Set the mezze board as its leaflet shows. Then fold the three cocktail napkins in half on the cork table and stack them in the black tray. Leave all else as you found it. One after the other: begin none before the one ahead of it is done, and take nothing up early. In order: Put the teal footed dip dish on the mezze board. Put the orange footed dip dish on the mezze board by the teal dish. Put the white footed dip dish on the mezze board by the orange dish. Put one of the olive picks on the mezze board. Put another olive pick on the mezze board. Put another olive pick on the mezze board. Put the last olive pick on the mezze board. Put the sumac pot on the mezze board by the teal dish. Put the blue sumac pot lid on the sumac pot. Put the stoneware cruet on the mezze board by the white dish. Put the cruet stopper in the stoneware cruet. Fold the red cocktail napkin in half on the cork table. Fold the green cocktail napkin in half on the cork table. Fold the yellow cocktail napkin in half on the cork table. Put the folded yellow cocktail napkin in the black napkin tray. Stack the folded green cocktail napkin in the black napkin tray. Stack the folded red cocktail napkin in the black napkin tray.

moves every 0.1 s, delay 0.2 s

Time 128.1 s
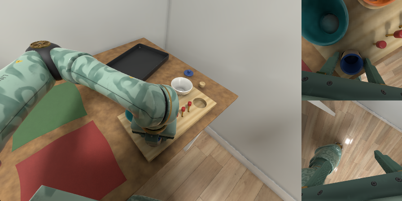C551 R626544257500600500598500481110e605478189 L503598295502599514599500484063e437543320 E511551

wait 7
R502504501500501500460 L499496499e499501500
R504509504500501500460e512509502 L499492499
R507517508500502500460e523519504 L500485500
R510523511500503500470e529525506 L501478500
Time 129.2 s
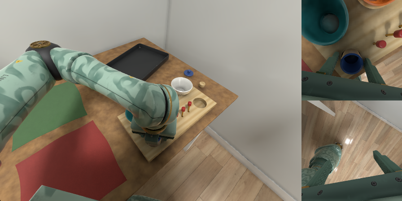C551 R627544257501600500598499480089e605479189 L503598295502599514599500484063e438543320 E511551

R513529514500504500500e528523512 L500473500
R514532515500505500500e523519516 L498471501
R514533516500505500500 L495471503
R514533516500505500500 L491473504
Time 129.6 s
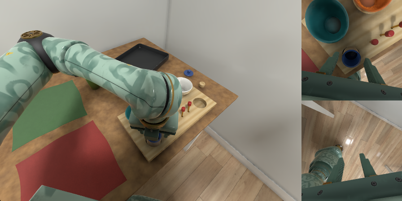C551 R631554262500600500597500476040e615487192 L503589295502599514599500484063e437536320 E511551

R514533517500505499500 L485478507499500501500
R513532519500505499500 L478484509
R510529524501505499500 L474489512499501500500
R507525528501505500500 L473494512e465506494
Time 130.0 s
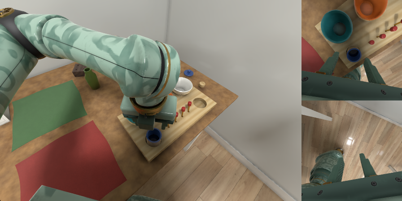C551 R636566268499600500595501470040e624494200 L500579296502599514599500484063e433527319 E511551

R504520532500505500500 L473496513499501500500
R501516536500505499500 L473497512
R497510538501505499500 L473496513
R494505539501504499500 L472496513500501501500
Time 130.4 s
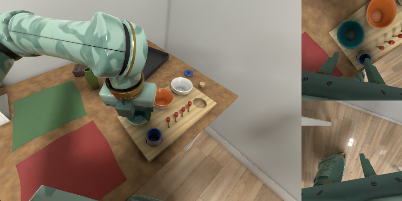C551 R640578278499600500593501463040e630502212 L489575301503599513599499483063e418528317 E511551

R492503539501504499500 L472496512499501501500
R491502540501504499500 L473497512
R491501541501503500500 L473497512e473508485
R490501541501503500500 L473496512e474507484
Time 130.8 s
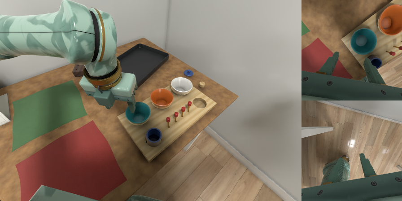C551 R638583296500600499590500456040e629502229 L476573307502599511598500482063e405529311 E511551

R490502540501503500500e489506538 L473496512499501500500
R490502540501504500500e491513535 L473496513
R490502540501504500500e491517533 L473497512
R490502541501503499500e490520533 L473497512
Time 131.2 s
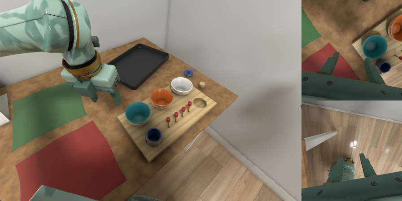C551 R634584313500600499587500451040e624502246 L465572312502599510598500481063e393531304 E511552

R490501541501503499500e487520534 L473496513499501501500
R490502540501503500500 L473496512
R490502537501503500500e484525533 L475496511
R490502532501503500500e485525528 L478497510
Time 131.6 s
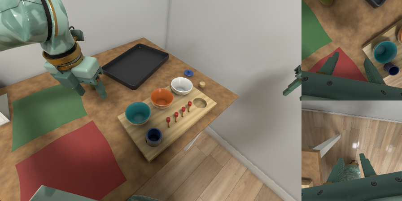C551 R631585329500600499584500446040e620510260 L454571317502600509598500480063e384533296 E511552

R494501523e487519521 L484497507
R495500516500501499500e488513515 L489498504
R497500508 L494499502500500500500
hold
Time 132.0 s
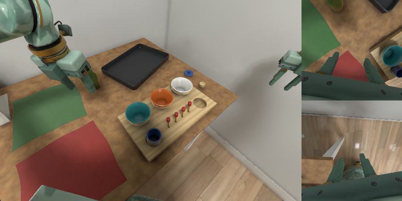C551 R627586342499600500582500443040e613519272 L444570321502600508598500480063e379533290 E511551

R500499500501500500500
hold
hold
hold
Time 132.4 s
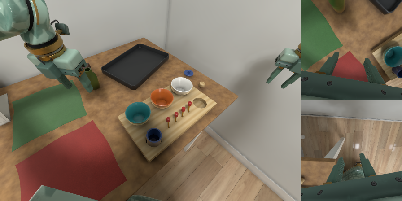C551 R626586345500600500582500442040e611521274 L443569322502600508598500480063e378533289 E511551

hold
R500499499
hold
R500499499
R500499499
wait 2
R501499499
R503497498501500500500
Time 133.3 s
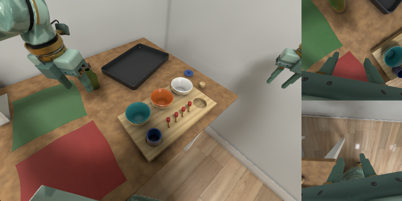C551 R627586344500600500582500442040e612521274 L443569322502600508598500480063e378533289 E511551

R508494497502499499500
R515491495503499498500
R521488493504499498500
R526484490505498498500e512488481
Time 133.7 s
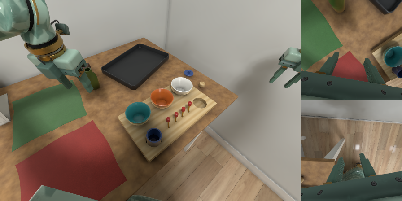C551 R629584344501600502582500443040e613520273 L443569322502600508598500480063e378533289 E511551

R530482486507498497500e516485478
R533481483508498497500e518484472 L500499499
R536482479509497497500e519487466
R537484476510496497500e521490461
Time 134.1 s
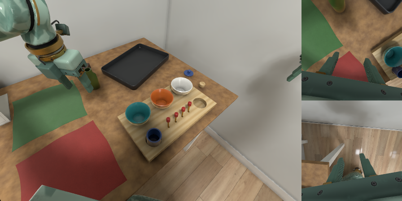C551 R640578340505599510583502445040e618516266 L443570322502600508598500480063e378534289 E511551

R535486474511495497500e521492457
R531489471512494497500e520495454
R526495469513492498500e520503450
R518501472514491499500e518511447
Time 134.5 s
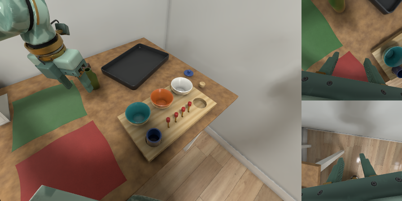C551 R655571330508596526587506451040e626511249 L443569322502600508598500480063e378533289 E511551

R508507476516490500500e516519447
R496512482518488500500e513527449
R483514490520486501500e510536455
R472514499521486502500e505544462
